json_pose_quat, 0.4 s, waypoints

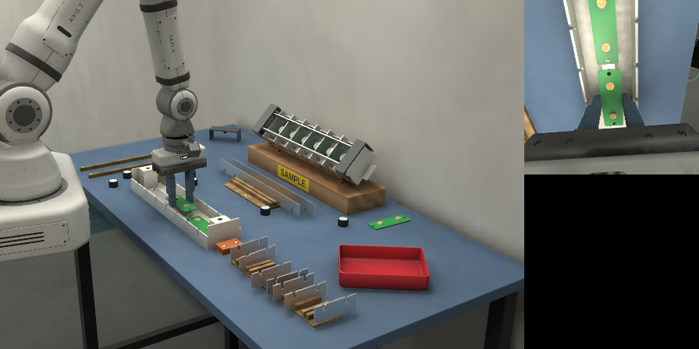R 391 95 35, 0 0 -100, -98 -21 -1, 31. Base. Camera 35 -1371 670, 33 87 -36, 94 -35 0
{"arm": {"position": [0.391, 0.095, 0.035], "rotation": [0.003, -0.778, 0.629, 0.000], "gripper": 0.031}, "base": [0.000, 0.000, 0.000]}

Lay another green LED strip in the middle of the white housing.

{"arm": {"position": [0.393, 0.095, 0.021], "gripper": 0.000}, "base": [0.001, 0.000, 0.000]}
